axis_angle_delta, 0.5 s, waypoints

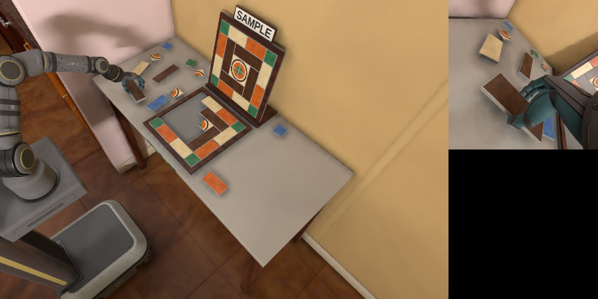R 569 184 36, -1 0 -100, 99 -13 -1, 43, tips 13 10 105, 18 66 105, 3 66 105. Base. Camera 225 -781 960, 38 41 -83, 74 -67 1

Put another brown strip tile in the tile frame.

position: 1.2 -20.9 1.7; rotation: 0.07 0.84 0.54 9.0; gripper: 2.9; thumb: 0.0 1.1 -0.1; index: -0.1 -0.7 -0.1; middle: 0.0 -0.4 -0.1
base: 0.0 0.0 0.0
